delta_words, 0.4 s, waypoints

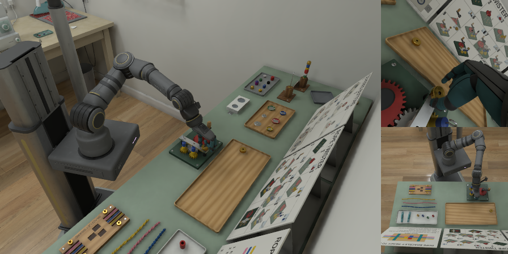R 67 762 777, 1 100 1, 79 0 -61, 25, tips 12 12 105, 13 63 105, 5 36 62. Base. Camera 826, 0 65 76, 100 0 0

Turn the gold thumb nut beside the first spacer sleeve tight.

R right 22 near 4 tipaway 0 close 10t501506500m500500499 B500500500
